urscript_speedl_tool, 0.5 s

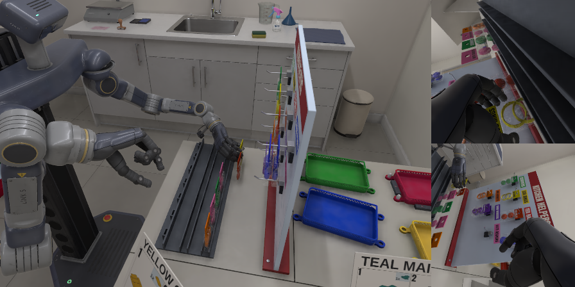R -130 405 439, 59 80 -11, 47 -23 86, 16, tips 15 25 125, 15 68 126, 7 44 74, -10 41 66, -21 39 60. L 92 724 896, 87 44 -24, 27 0 96, 53, tips 15 -12 125, 21 -80 125, 4 -81 125, -12 -81 122, -28 -83 109. Base. Camera 788, 0 60 80, 100 0 0

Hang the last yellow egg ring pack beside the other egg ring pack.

speedl(in_tool([0.000, 0.000, 0.000, 0.00, 0.00, 0.00]), a=5) # right
rq_move(213) # right
set_thumb([0.000, 0.000, 0.000]) # right
set_index([0.000, 0.000, 0.000]) # right
set_middle([0.000, 0.000, 0.000]) # right
set_ring([0.000, 0.000, 0.000]) # right
set_little([0.000, 0.000, 0.000]) # right
speedl(in_tool([-0.089, -0.002, -0.041, 0.00, 0.00, 0.00]), a=5) # left
rq_move(158) # left
set_thumb([-0.001, 0.004, 0.001]) # left
set_index([0.000, -0.002, 0.001]) # left
set_middle([0.000, 0.003, 0.000]) # left
set_ring([0.000, 0.014, 0.000]) # left
set_little([0.002, 0.011, 0.000]) # left
set_base([0.000, 0.000, 0.000])
